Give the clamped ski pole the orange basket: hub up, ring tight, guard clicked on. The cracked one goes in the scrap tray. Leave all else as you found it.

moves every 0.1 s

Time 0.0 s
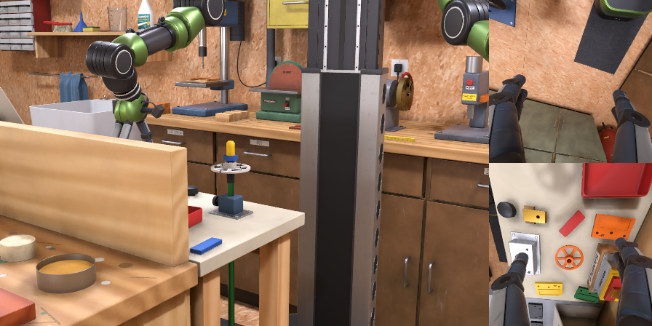C513 R436572573500600500461500408126t500425646i512574647m488574647e471486627 L659571525500600500539500592126t500575645i512426647m488426647e626497589

R500500501 L500500501t500499500i500501500m500501500
R497492490495496500500 L497495495498502500500t500491500i500509500m500509500
R494478473487491500500 L492486486496506500500t500488500i500512500m500512500
R493465459481485499500 L483475475493511501500t500489500i500511500m500511500
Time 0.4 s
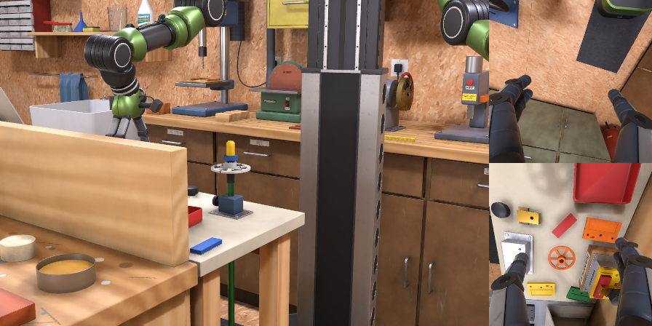C513 R435567567500600492467492406126t500425646i512574647m488574647e471486627 L658569521500600497542502591113t500566646i512436647m488436647e626497589

R495456454478481499500 L475466466491517501500t500489500i500511500m500511500
R500452456478479499500 L466461463490521502500t500489500i500511500m500511500
R504450461478478500500 L459459465490524502500t500489500i500511500m500511500
R507451468478479501500 L453460472491526502500t500489500i500511500m500511500
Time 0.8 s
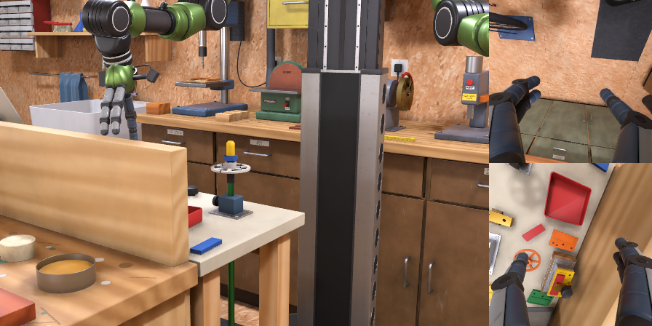C513 R436551551507594467490468406126t500425646i512574647m488574647e473488628 L646555508496599487563513577088t500553646i512448647m488448647e621497588

R509452475478480503500 L447461480491528501500t500489500i500511500m500511500
R511456485479481505500 L442465490492530501500t500489500i500511500m500511500
R513460495479483506500 L438469500493532501500t500489500i500511500m500511500
R514465506481486507500 L437474511495533500500t500489500i500512500m500512500
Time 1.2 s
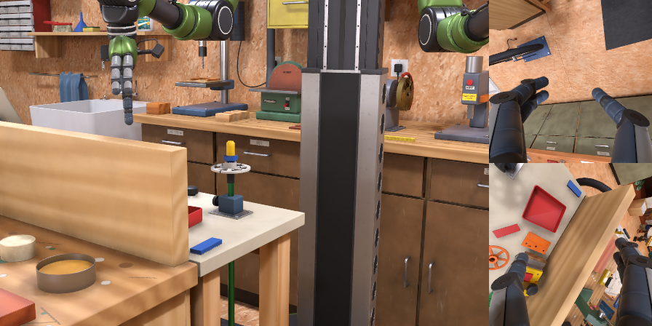C513 R439537545511586449510448415126t500425646i512574647m488574647e477495634 L629545504490598481583519552065t500542646i512459647m488459647e613501591

R516470515482489507500 L438479522497534499500t500488500i500512500m500512500
R518475524483491507500 L441485532498534499500i500508500m500508500
R519480532485494506500 L445490541500534498500t500487497i500510498m500510498
R520485540487496506500 L451495549501533497500t500496500i500504500m500504500
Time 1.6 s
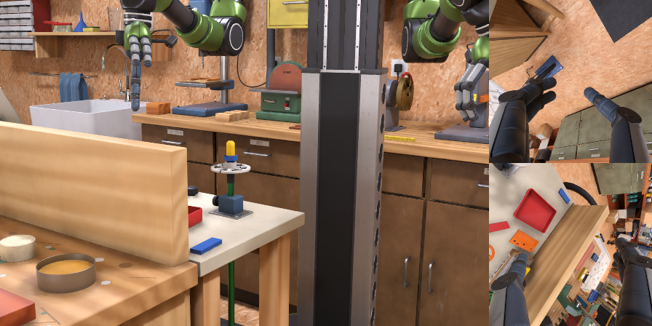C513 R446526553511573433525433430126t500425646i512574647m488574647e483505646 L606538515484597485598518510038t500527645i512472646m488472646e606507603

R522488545488498505500 L457498556502532497500t500489497i500509498m500509498
R524492550490500504500 L465502561503530496500t500478492i500517495m500517495
R525494554491501503500 L472504564505529496500t500502500i500500501m500500501
R525496556493502502500 L479505566506527495500t500508503i500495502m500495502
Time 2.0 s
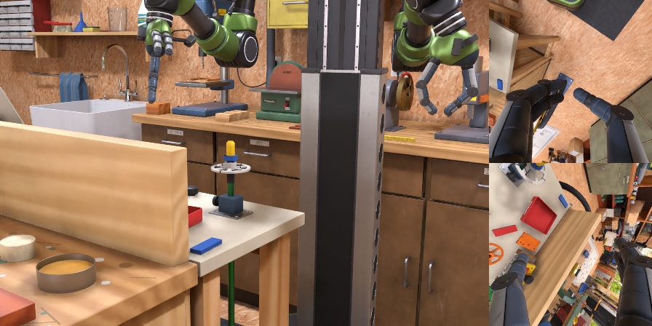C513 R452523567508566425529427438126t500425646i512574647m488574647e493513664 L595538533485599492597513479013t500513641i512483644m488483644e603514620

R525498556494503501500 L486506566506525495500
R525499553496503501500 L492506560506521495500
R524500550497503500500 L496506548505517496500
R518500538 L499504532504511497500t500501500
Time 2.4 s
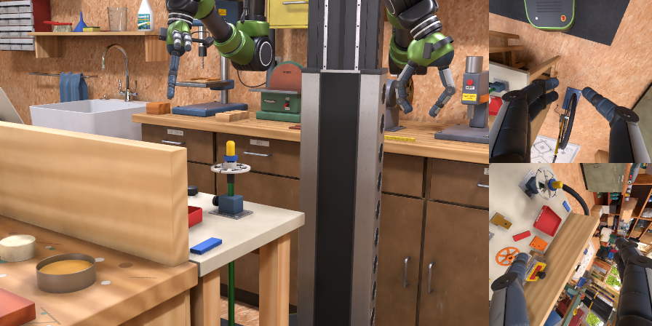C513 R460522586504562421528424441126t500425646i512574647m488574647e504517683 L591540554490599502589510455035t500526646i512474647m488474647e606517636

R511500522 L500503516
hold
R501501501
hold
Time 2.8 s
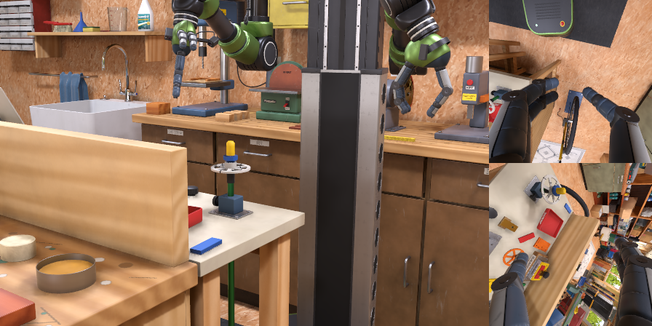C513 R463522591503561421527423442126t500425646i512574647m488574647e507517688 L591540558492600505587510451036t500527646i512474647m488474647e607517639

hold
hold
hold
R501501503 L501501503
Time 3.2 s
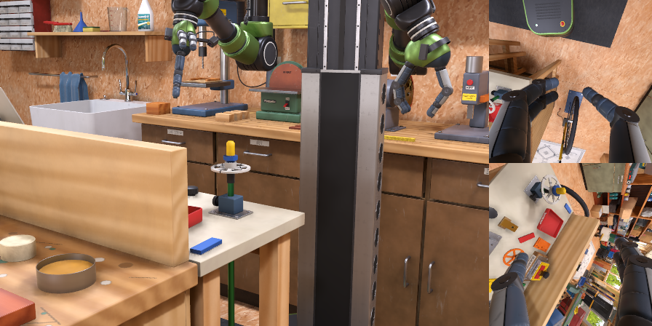C513 R463522591504561421527423442126t500425646i512574647m488574647e507517688 L591540558492600505587510451036t500527646i512474647m488474647e607517639

R501501503 L501501503
hold
hold
hold
B502498493
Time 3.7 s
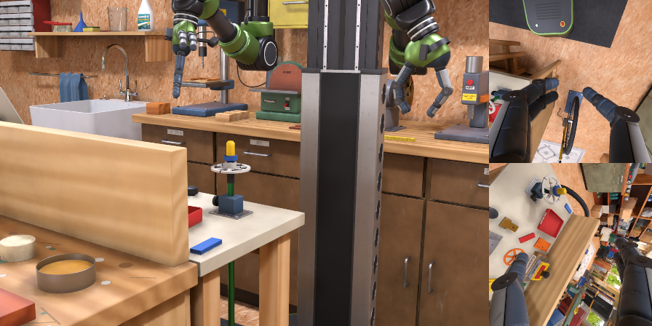C513 R463522591504561421527423442126t500425646i512574647m488574647e508517688 L591541558492600505587510451036t500527646i512474647m488474647e607517640

B506493481
B510488467
B514483454
B517479443
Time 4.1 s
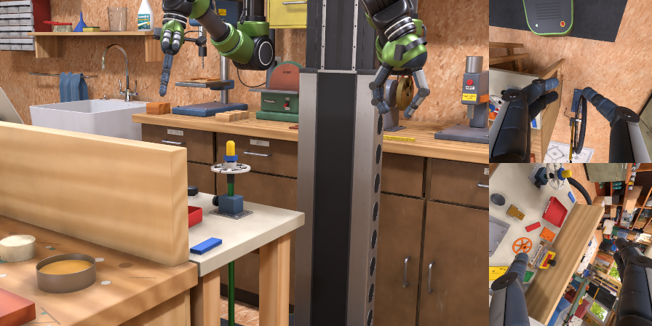C513 R453522598498561421523424440126t500425646i512574647m488574647e502517692 L578541555491599505583510445036t500527646i512474647m488474647e596517634

B519476435
B520474430
B520474428
B520474430
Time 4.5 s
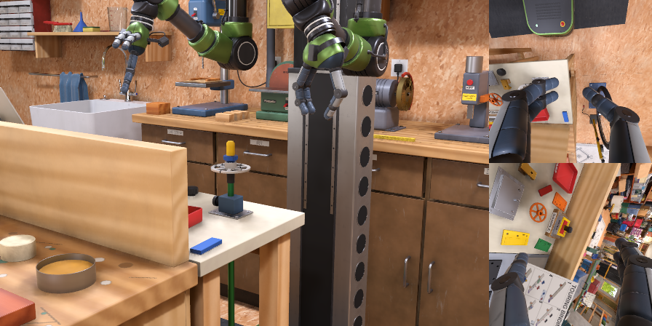C513 R420522622480562424508423436126t500425646i512574647m488574647e492517702 L532541552494600507568510428036t500527646i512474647m488474647e572517625

B518476435
B516479443
B514484452
R502499510 B510488464
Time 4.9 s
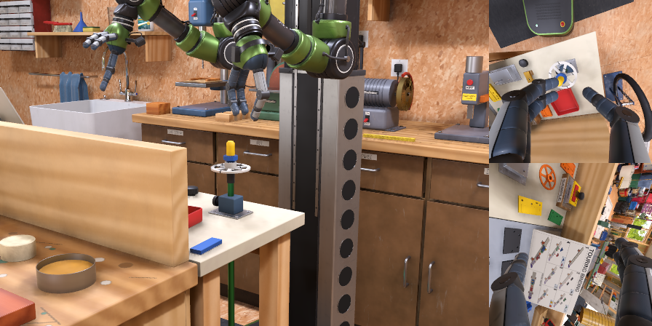C513 R401523642468562428498424435126t500425646i512574647m488574647e486517712 L501541555495599509556510418036t500527646i512474647m488474647e551517623

B506492479
hold
hold
hold
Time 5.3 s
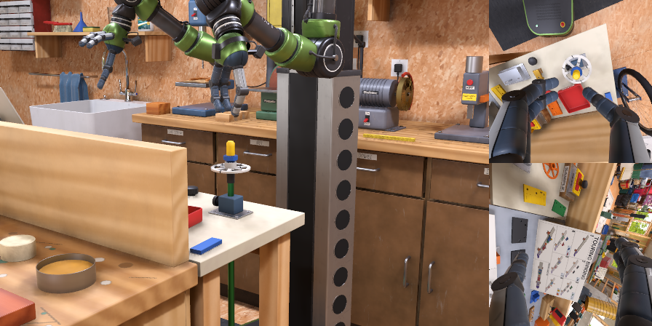C513 R397522653464561430494423436126t500425646i512574647m488574647e485517715 L491540560495600508551509415036t500527646i512474647m488474647e547517624

hold
hold
hold
hold
